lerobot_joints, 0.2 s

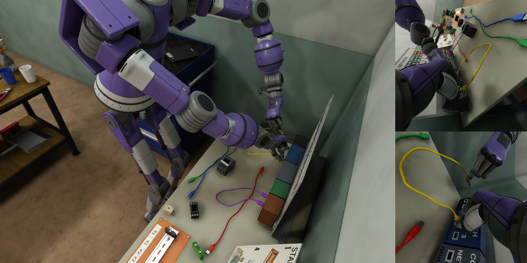R joints 72 -8 -107 37 63 -6 -36, 533 165 734, 56 3 -83, 0 100 3, 0, tips 20 36 123, 17 57 125, 7 45 63, -11 43 56. L joints 88 55 -130 75 32 26 -11, 470 290 762, 57 -3 -82, 1 100 -2, 1, tips 15 -35 124, 16 -58 125, 7 -45 63, -10 -43 55. Torso joints 486. Base. Camera 562 -591 1526, -36 62 -70, 85 52 2
{"right_j1.pos": 72.1, "right_j2.pos": -7.8, "right_j3.pos": -106.5, "right_j4.pos": 37.4, "right_j5.pos": 63.1, "right_j6.pos": -5.9, "right_j7.pos": -36.0, "right_grip.pos": 0, "right_thumb_x.pos": 19.5, "right_thumb_y.pos": 36.3, "right_thumb_z.pos": 123.3, "right_index_x.pos": 17.0, "right_index_y.pos": 57.3, "right_index_z.pos": 125.1, "right_middle_x.pos": 6.8, "right_middle_y.pos": 45.0, "right_middle_z.pos": 62.8, "right_ring_x.pos": -10.7, "right_ring_y.pos": 42.8, "right_ring_z.pos": 55.6, "left_j1.pos": 88.1, "left_j2.pos": 55.1, "left_j3.pos": -130.1, "left_j4.pos": 75.3, "left_j5.pos": 31.6, "left_j6.pos": 26.4, "left_j7.pos": -11.3, "left_grip.pos": 1, "left_thumb_x.pos": 15.2, "left_thumb_y.pos": -35.0, "left_thumb_z.pos": 124.0, "left_index_x.pos": 15.8, "left_index_y.pos": -57.9, "left_index_z.pos": 125.1, "left_middle_x.pos": 6.5, "left_middle_y.pos": -44.8, "left_middle_z.pos": 62.9, "left_ring_x.pos": -10.0, "left_ring_y.pos": -43.5, "left_ring_z.pos": 55.5, "t1.pos": 486.2, "forward.pos": 0.0, "left.pos": 0.0, "turn_left.pos": 0.0}

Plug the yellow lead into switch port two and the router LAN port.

{"right_j1.pos": 71.3, "right_j2.pos": -7.6, "right_j3.pos": -104.4, "right_j4.pos": 36.8, "right_j5.pos": 60.7, "right_j6.pos": -6.2, "right_j7.pos": -36.3, "right_grip.pos": 0, "right_thumb_x.pos": 19.7, "right_thumb_y.pos": 68.6, "right_thumb_z.pos": 107.0, "right_index_x.pos": 23.0, "right_index_y.pos": 25.1, "right_index_z.pos": 107.1, "right_middle_x.pos": 6.3, "right_middle_y.pos": 45.0, "right_middle_z.pos": 62.9, "right_ring_x.pos": -10.7, "right_ring_y.pos": 42.8, "right_ring_z.pos": 55.6, "left_j1.pos": 88.0, "left_j2.pos": 54.7, "left_j3.pos": -130.2, "left_j4.pos": 74.8, "left_j5.pos": 31.6, "left_j6.pos": 26.6, "left_j7.pos": -11.0, "left_grip.pos": 1, "left_thumb_x.pos": 16.8, "left_thumb_y.pos": -48.1, "left_thumb_z.pos": 120.0, "left_index_x.pos": 17.6, "left_index_y.pos": -45.3, "left_index_z.pos": 120.6, "left_middle_x.pos": 6.4, "left_middle_y.pos": -44.7, "left_middle_z.pos": 63.6, "left_ring_x.pos": -10.0, "left_ring_y.pos": -43.5, "left_ring_z.pos": 55.4, "t1.pos": 486.5, "forward.pos": 0.1, "left.pos": 0.0, "turn_left.pos": 0.0}
